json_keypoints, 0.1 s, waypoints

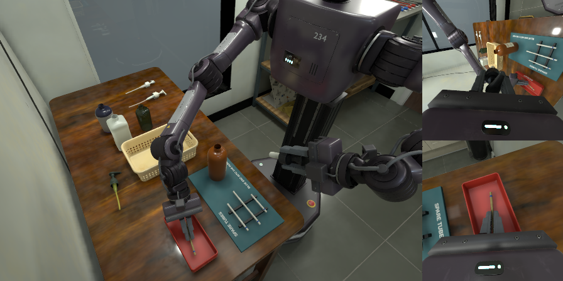R 652 63 20, 22 55 -80, 93 -37 0, 4. L 419 179 318, 4 -87 -50, 19 50 -85, 32. Base. Camera 797 342 774, -45 -52 -73, -76 66 -1
{"right": {"points": [625.2, -3.7, 115.9, 640.4, 67.3, 19.6, 662.9, 58.3, 19.6]}, "left": {"points": [414.7, 283.2, 378.1, 424.2, 192.1, 296.4, 414.2, 166.4, 340.2]}, "base": [0.0, 0.0, 0.000]}

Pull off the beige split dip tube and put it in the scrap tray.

{"right": {"points": [623.9, -2.9, 116.4, 629.4, 72.1, 19.9, 674.0, 53.8, 20.2]}, "left": {"points": [415.1, 283.4, 378.5, 421.4, 184.8, 309.7, 417.5, 174.7, 326.8]}, "base": [-0.4, 0.9, 0.000]}
